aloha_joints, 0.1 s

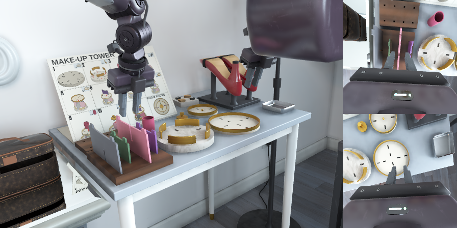R joints 94 46 -107 133 -78 -28 1, 386 -156 152, 34 -3 -94, -9 -100 0, 20. L joints 107 73 -122 132 -65 -23 -31, 402 276 147, 32 3 -95, 9 -100 0, 28. Torso joints 737. Base. Camera -330 567 389, 82 -47 -32, -51 -86 -6
[1.868, 1.281, -2.137, 2.298, -1.132, -0.402, -0.547, 0.26, 1.646, 0.801, -1.875, 2.329, -1.360, -0.481, 0.024, 0.18, 0.737, 0.000, 0.000, 0.000]

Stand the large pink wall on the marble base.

[1.849, 1.291, -2.144, 2.289, -1.101, -0.410, -0.577, 0.26, 1.647, 0.800, -1.875, 2.329, -1.361, -0.481, 0.024, 0.18, 0.737, 0.000, 0.000, 0.000]
